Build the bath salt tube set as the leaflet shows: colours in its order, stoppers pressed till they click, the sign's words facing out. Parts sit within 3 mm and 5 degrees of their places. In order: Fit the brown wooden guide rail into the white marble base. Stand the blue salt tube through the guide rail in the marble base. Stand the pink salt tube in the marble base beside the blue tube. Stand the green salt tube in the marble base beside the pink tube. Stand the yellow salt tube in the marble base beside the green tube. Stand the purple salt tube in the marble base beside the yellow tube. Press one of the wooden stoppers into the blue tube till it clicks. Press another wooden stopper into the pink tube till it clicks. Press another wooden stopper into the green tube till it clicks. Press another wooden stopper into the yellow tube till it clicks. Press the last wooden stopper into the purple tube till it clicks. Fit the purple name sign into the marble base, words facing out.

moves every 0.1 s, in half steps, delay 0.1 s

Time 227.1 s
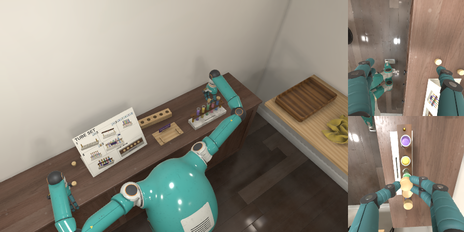C551 R571852569499600501444499583017t500481645i512515646m488516647e603813503 L365859391500600500444500583126t500575645i512426647m488426647e398817326

hold
hold
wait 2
R500504500
R498508501
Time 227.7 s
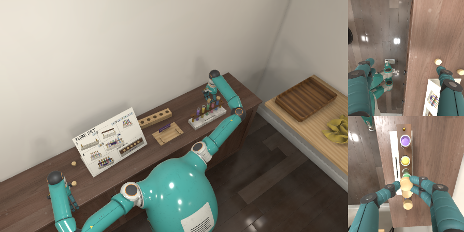C551 R571852569499600501444499583018t500481645i512515646m488516647e603813503 L365859391500600500444500583126t500575645i512426647m488426647e398817326

R500510503
R500510503
R500512503
R498512501
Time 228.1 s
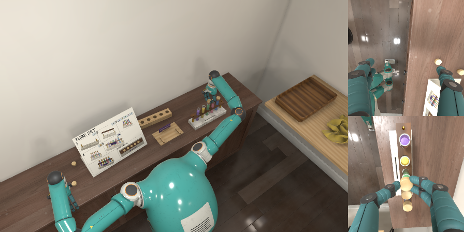C551 R571854569499600501444499583018t500481645i512515646m488516647e603813503 L365859391500600500444500583126t500575645i512426647m488426647e398817326

R500510500
R500508500
R500508500
R500510500
